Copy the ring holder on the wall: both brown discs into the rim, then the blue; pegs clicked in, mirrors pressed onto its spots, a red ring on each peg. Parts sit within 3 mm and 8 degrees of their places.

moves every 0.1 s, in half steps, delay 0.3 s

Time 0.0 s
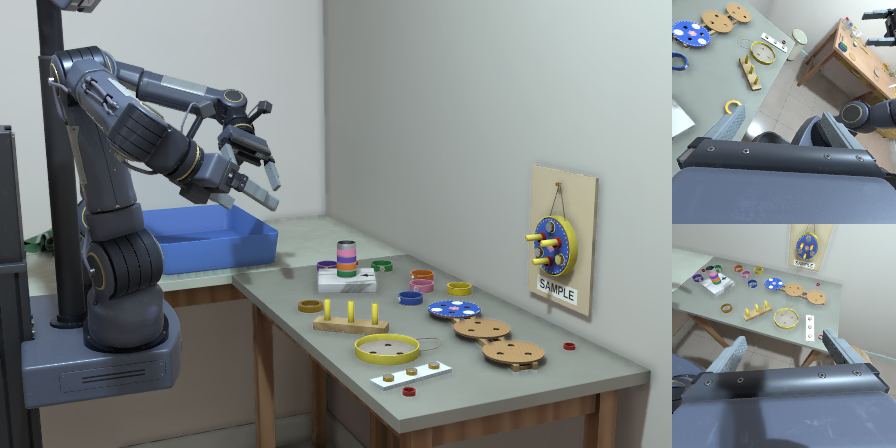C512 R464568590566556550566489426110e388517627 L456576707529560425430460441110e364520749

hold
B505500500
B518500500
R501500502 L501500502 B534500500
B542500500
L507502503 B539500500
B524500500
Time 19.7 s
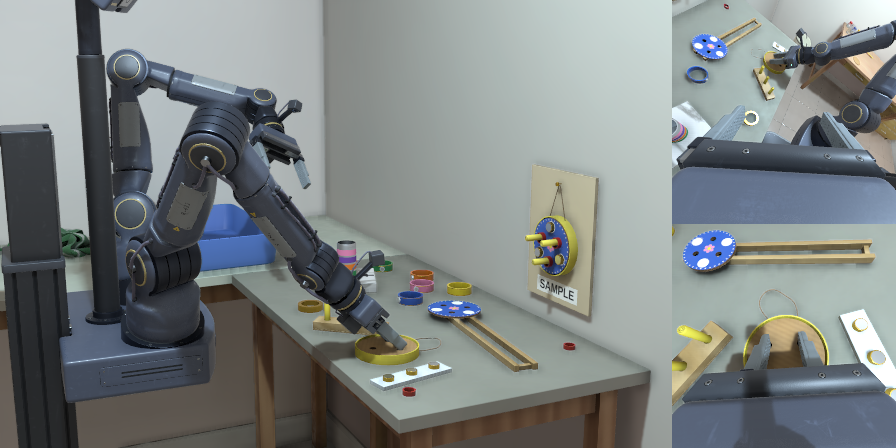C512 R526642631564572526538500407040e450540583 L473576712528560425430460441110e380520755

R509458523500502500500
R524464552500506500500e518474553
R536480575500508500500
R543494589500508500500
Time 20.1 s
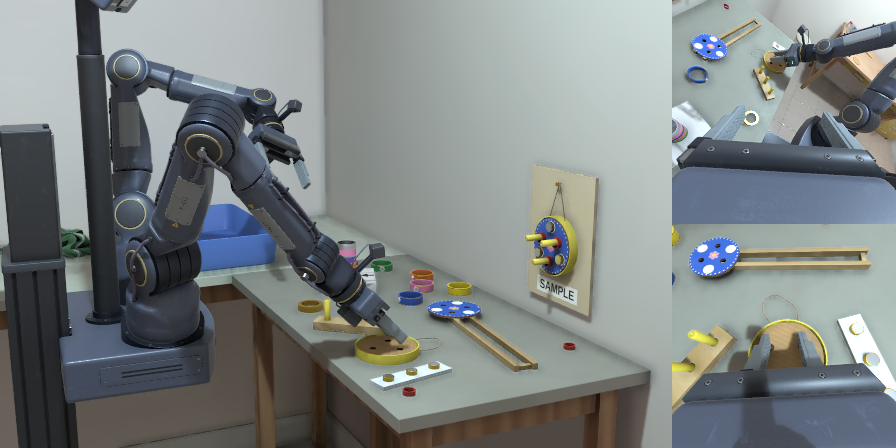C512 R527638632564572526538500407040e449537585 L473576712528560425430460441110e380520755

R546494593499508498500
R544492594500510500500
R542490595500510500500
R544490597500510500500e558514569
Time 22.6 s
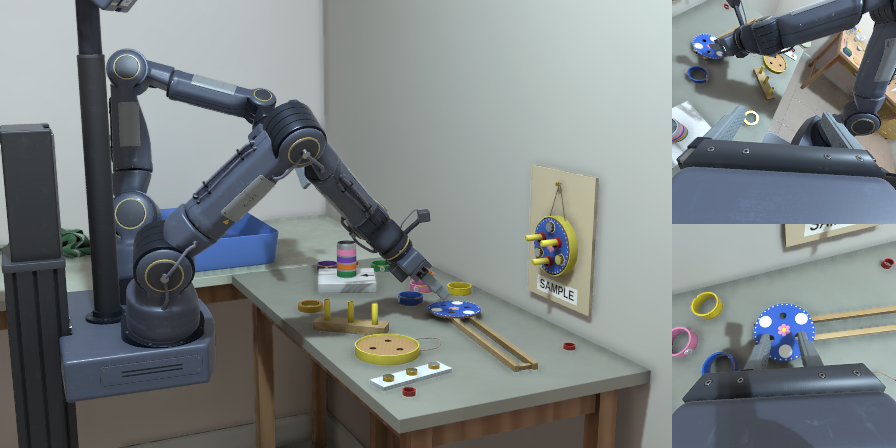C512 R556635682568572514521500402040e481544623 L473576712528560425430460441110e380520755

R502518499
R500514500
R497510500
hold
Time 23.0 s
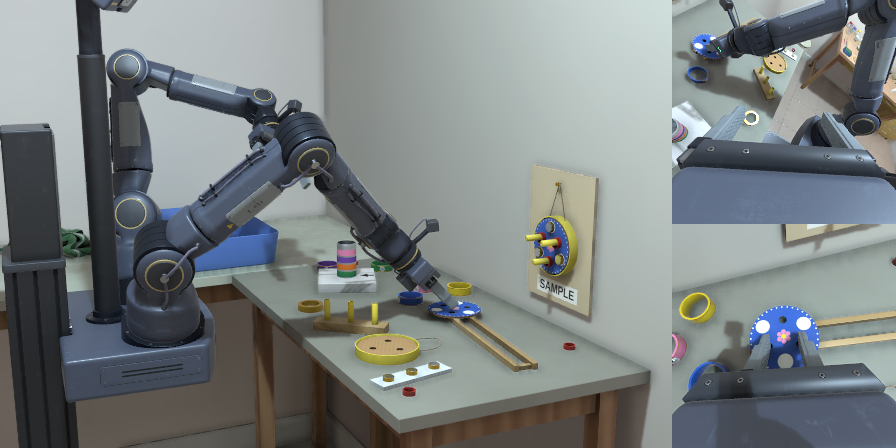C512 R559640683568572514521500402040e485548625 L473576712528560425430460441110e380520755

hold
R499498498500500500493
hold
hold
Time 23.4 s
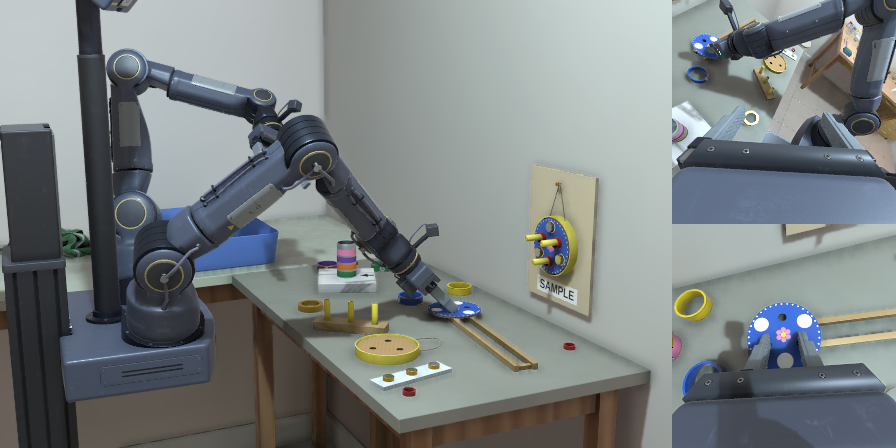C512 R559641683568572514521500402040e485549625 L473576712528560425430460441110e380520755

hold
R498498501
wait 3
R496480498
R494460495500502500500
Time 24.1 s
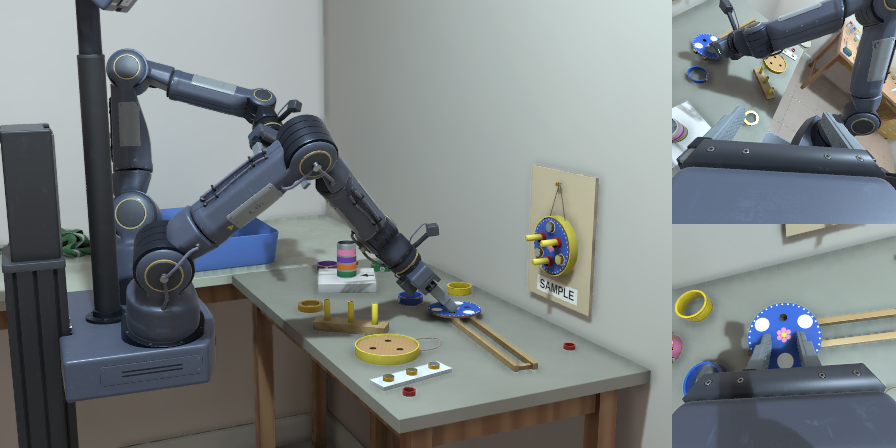C512 R559641683568572515521500402036e485549625 L473576712528560425430460441110e380520755

R481452479500512500500
R464460459500524500500
R451470444500532500500
R444478434499538498500
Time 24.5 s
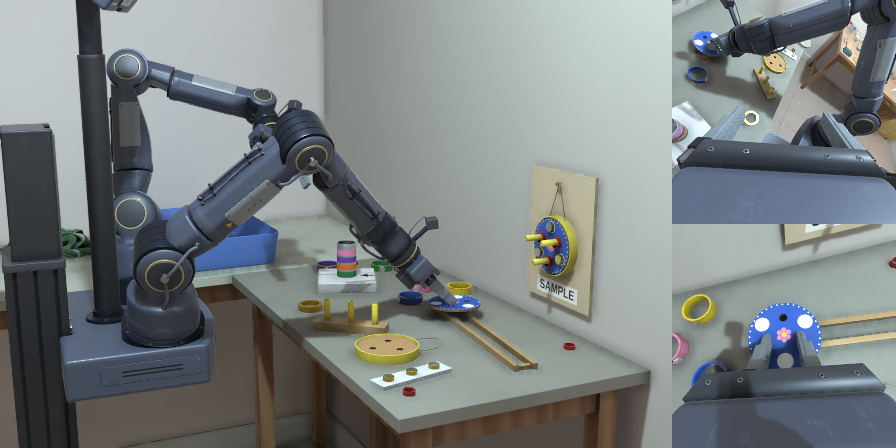C512 R558636682568572514519500402036e483546624 L473576712528560425430459441110e380520755

R440482432500540500500
R441484434500540500500
R440484432498540501500
R438484433498540501500
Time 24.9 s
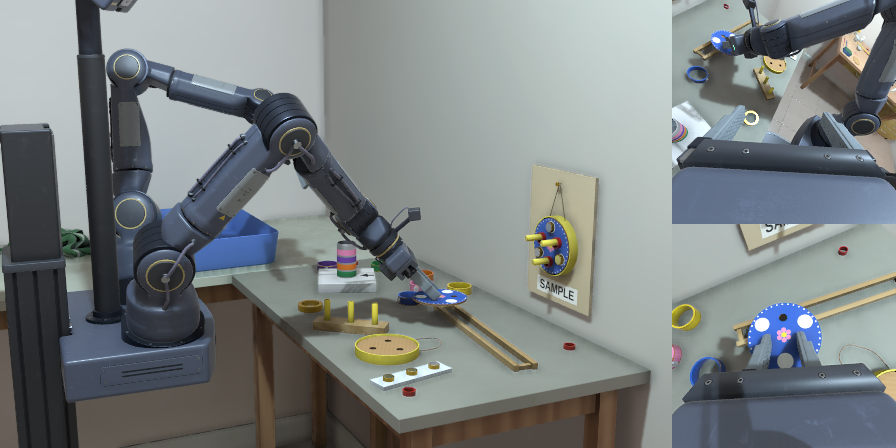C512 R547630669570572496493501400036e474538621 L473576712528560425430459441110e380520755

R437484432500540500500
R437484432500540500500
R436484433498540501500
R439486438498538501500
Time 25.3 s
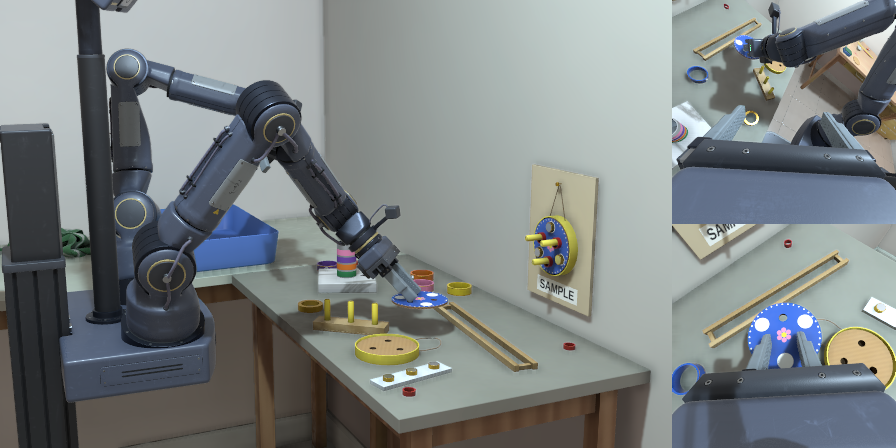C512 R536628657566572479469500405036e469533620 L473576712528560425430459441110e380520755

R449500448500532500500
R462518460500522500500
R479530478500512500500
R493532493
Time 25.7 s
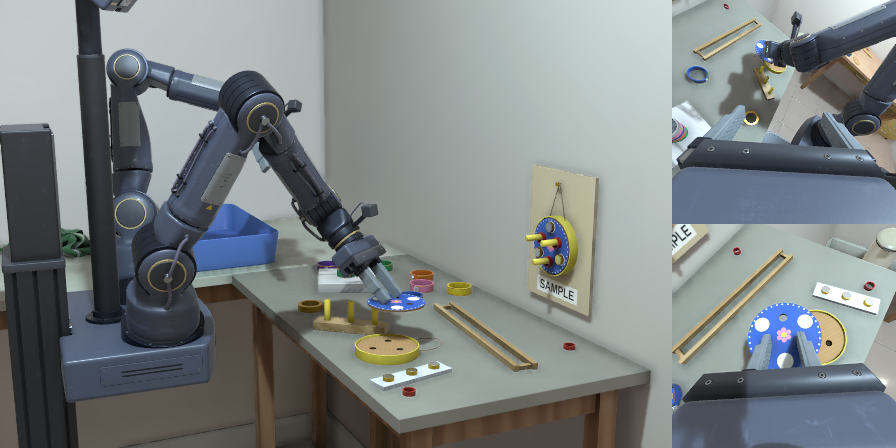C512 R523625643557572461443500418036e461529617 L473576712528560425430460441110e380520755

R497522500
R498508501500500500500
hold
hold
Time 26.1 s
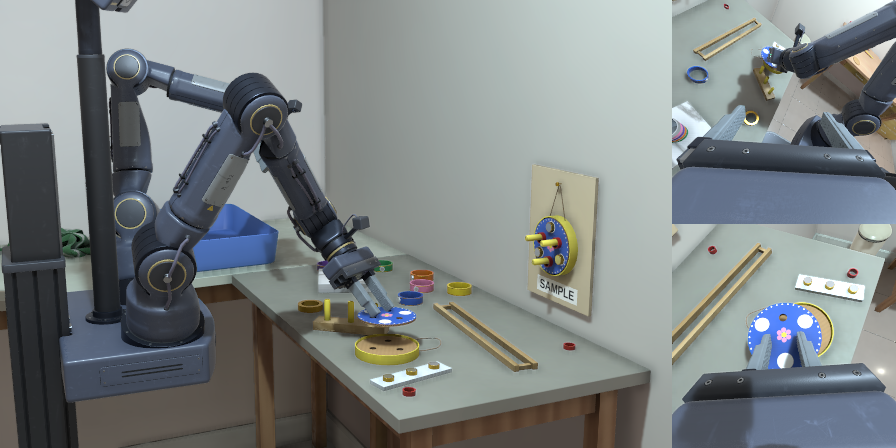C512 R521631640555572458439500421036e464530618 L473576712528560425430460441110e380520755

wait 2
R496508481
R495516462
R496522449
R497524453
R497524468
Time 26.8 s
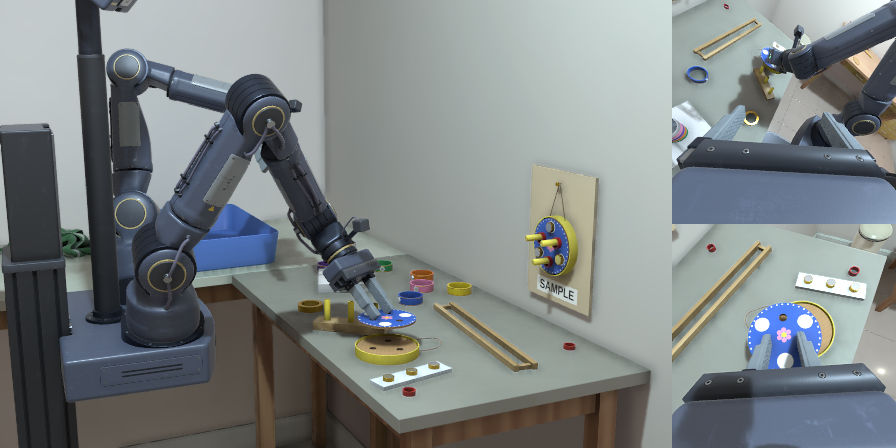C512 R520632638555572457439500421036e464531617 L473576712528560425430459441110e380520755

R497522485
R498520497e519516499
R497518500
R499512498
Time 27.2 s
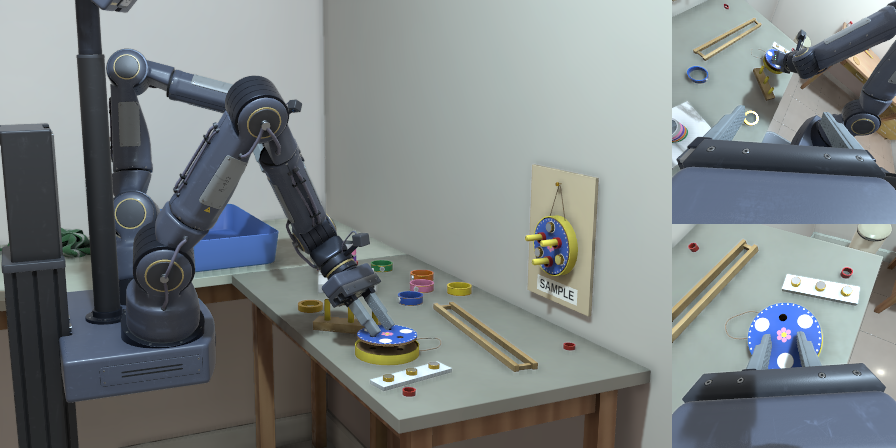C512 R520637630555572458439500421036e466532616 L473576712528560425430460441110e380520755

hold
hold
R498500501498500501510
R498500501498500501504
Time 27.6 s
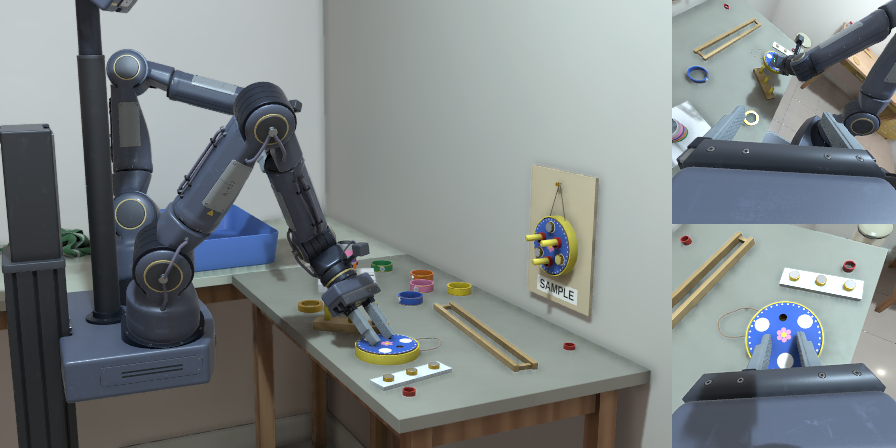C512 R520641630555572458439500421036e468534615 L473576712528560425430460441110e380521755

hold
hold
hold
R499498498
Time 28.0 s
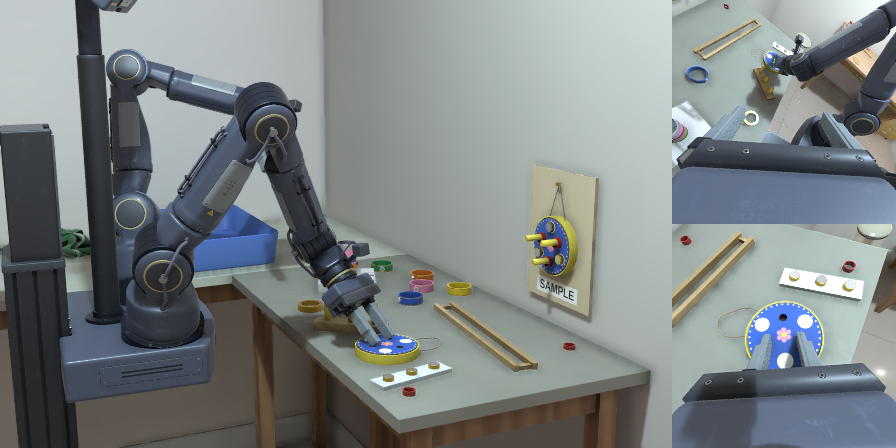C512 R520641630555572457439500421036e468534616 L473576712528560425430460441110e380521755

hold
hold
hold
R498490501
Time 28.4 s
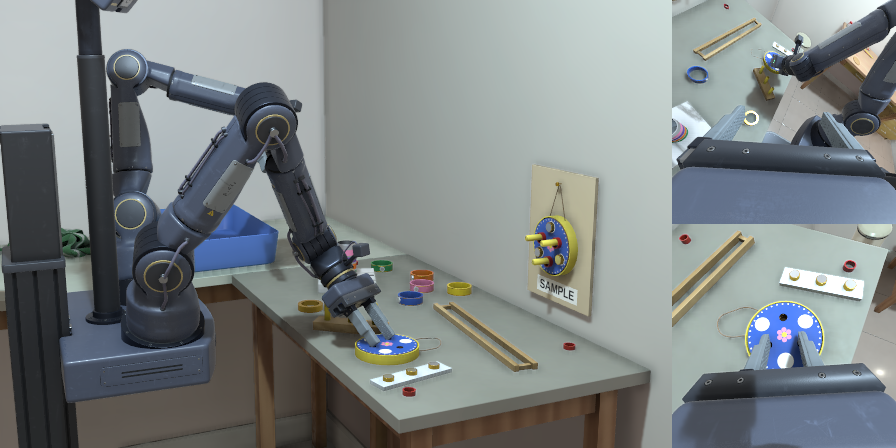C512 R520641630555572457439500421040e468534616 L473576712528560425430460441110e380521755

R498480501
R493460507500498500500
R484446516501494502490
R463450541503482505500
R444462566505472507500
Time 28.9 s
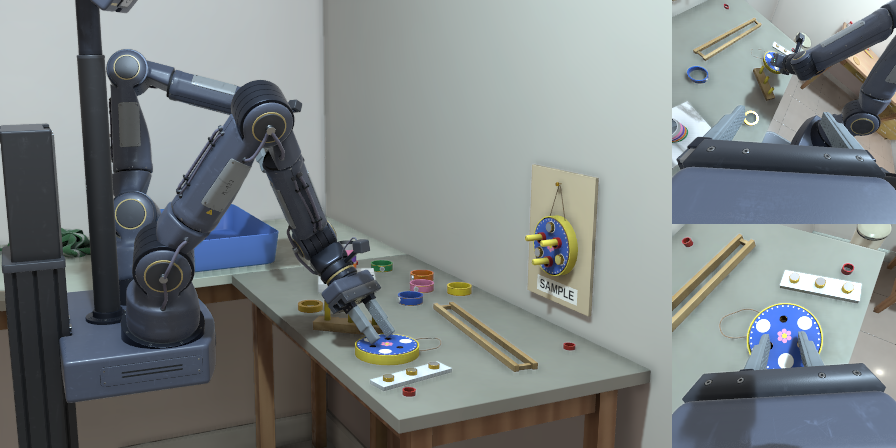C512 R520637630555572457439500421040e465532615 L473576712528560425430460441110e380521755

R430470581504466509500
R429476584504466509500
R428486585504466509500
R430494581504468509500
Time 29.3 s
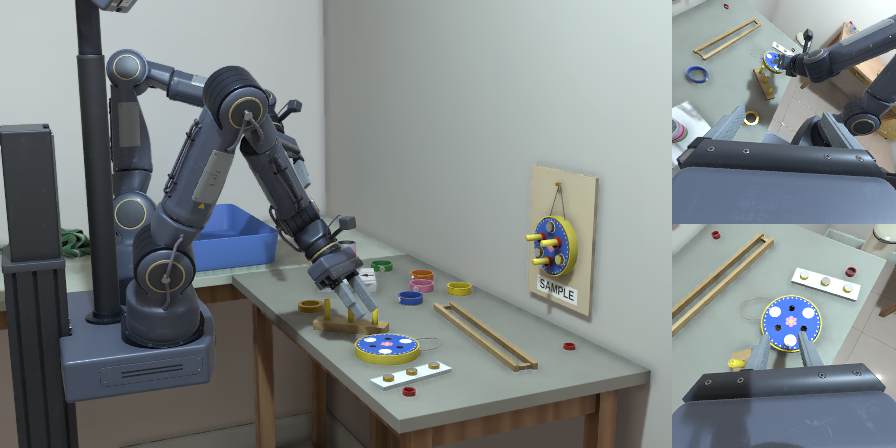C512 R512629640558575467451499413036e456527613 L473576712528560425430459441110e380521755

R432502577504468509500
R442508567504472509500
R455510551503478508500
R470508534502486506500
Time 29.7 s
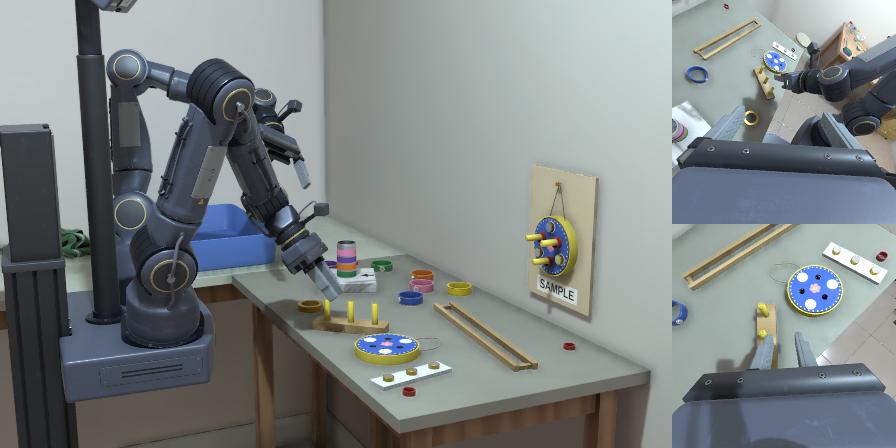C512 R496627659559579484475499403030e449524615 L473576712528560425430459441110e380521755

R484504516
hold
hold
hold
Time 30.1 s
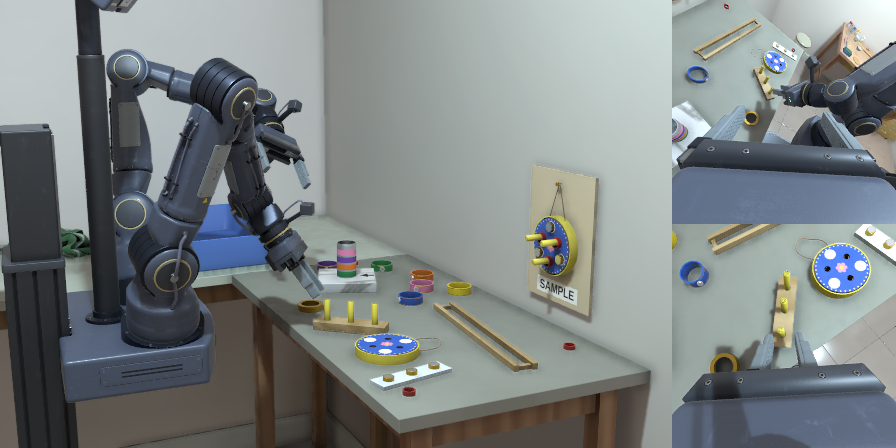C512 R489628666557582492486500401030e451524617 L473576712528560425430459441110e380521755

R506510498
R513520498
R520528498
R523532498
R520530498
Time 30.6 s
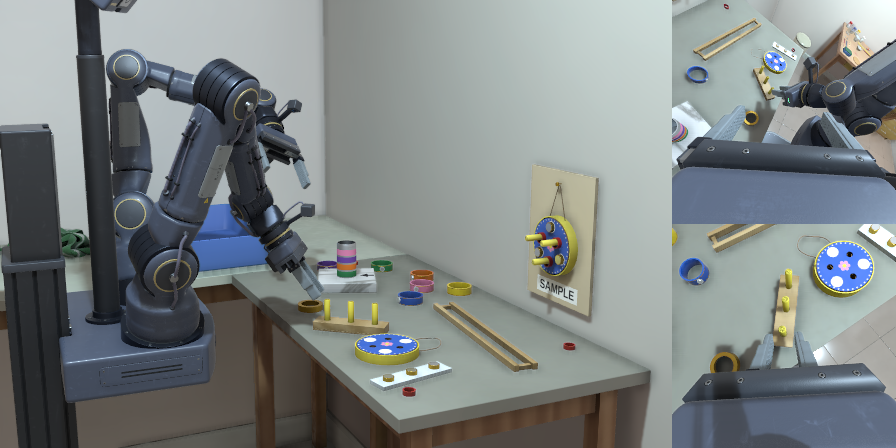C512 R490630667557582492486500401030e452524618 L473576712528560425430460441110e380521755

R516522498
Re517510500
R502502499
hold
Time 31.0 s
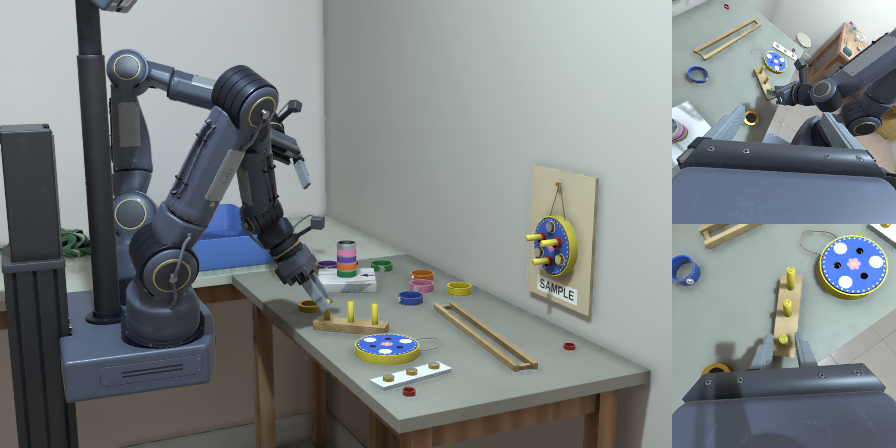C512 R495636666556582492486500401030e460527622 L473576712528560425430460441110e380521755

R499500498502500499470
hold
R497498500500500500500
hold
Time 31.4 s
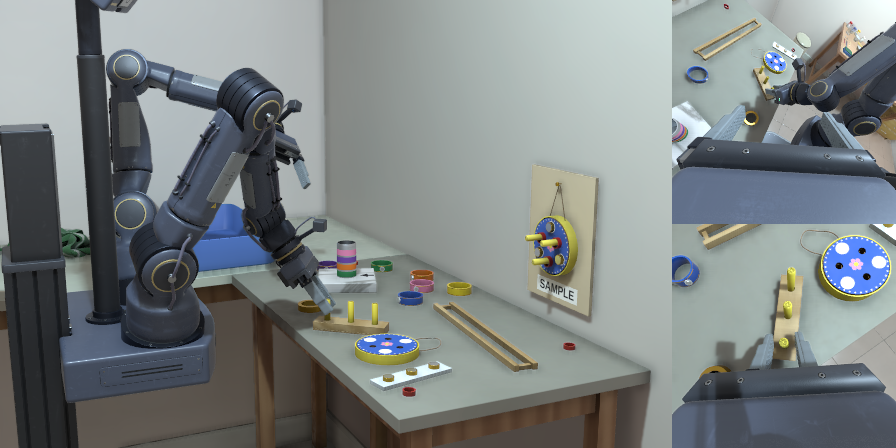C512 R495637666557582492486500401030e461528621 L473576712528560425430460441110e380521755

hold
R499500498
hold
hold
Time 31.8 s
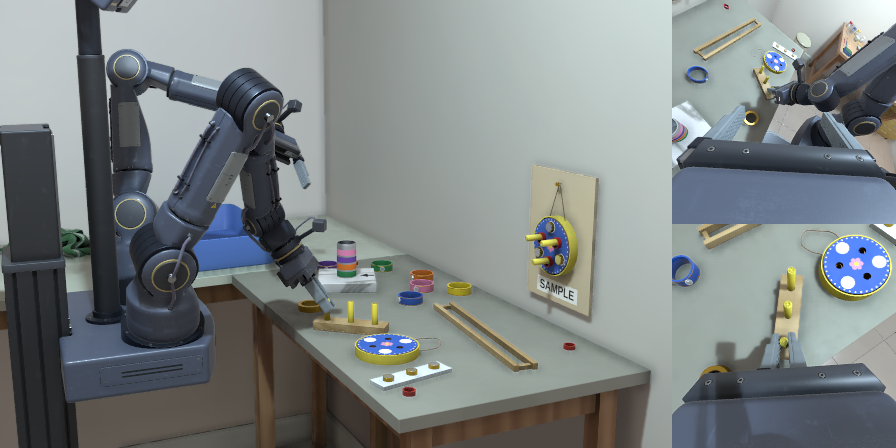C512 R495637666557582492486500401011e461528621 L473576712528560425430460441110e380521755

hold
R500484500
R500468500
R499452498
R503448493
R521462471
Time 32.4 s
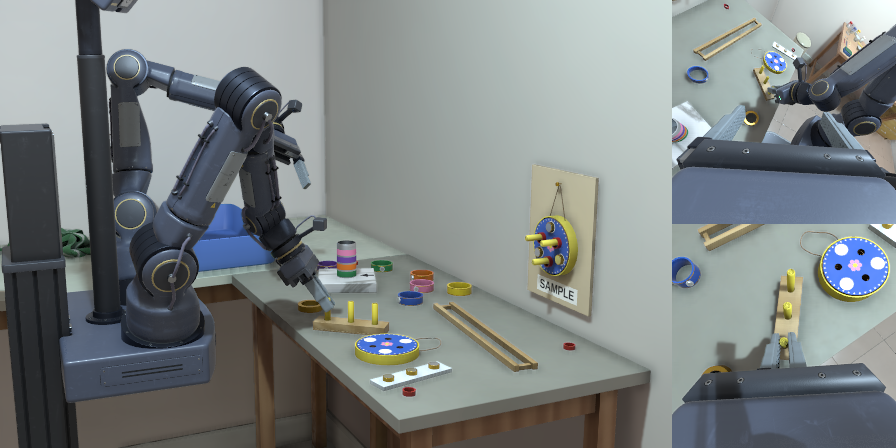C512 R496635666557582492486500401011e460528621 L473577712528560425430459441110e380521755

R543484443
R558500423500498500500
R562506417
R563506416
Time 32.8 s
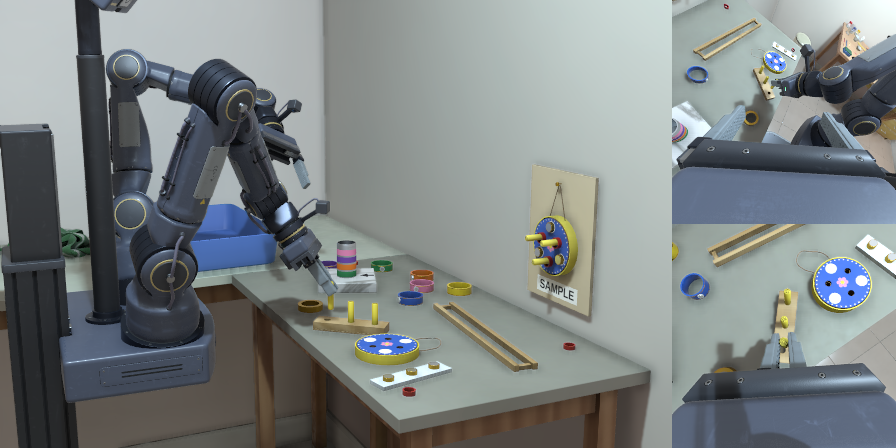C512 R500627661557582492486500401011e448524613 L473576712528560425430459441110e380521755

R565506415
R565508415499498498500
R562508417
R556506424
